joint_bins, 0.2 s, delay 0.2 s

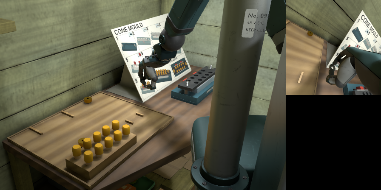R joints -35 33 114 -5 1, 510 333 88, 1 2 -100, 82 57 2, 10, tips 17 29 107, 18 63 108, 6 45 64. Torso joints 624. Base. Camera -421 262 515, 89 8 -44, 10 -100 1

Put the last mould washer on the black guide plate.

145 126 126 132 128 0 128 128 128 128 128 128 128 128 128 128 128 128 128
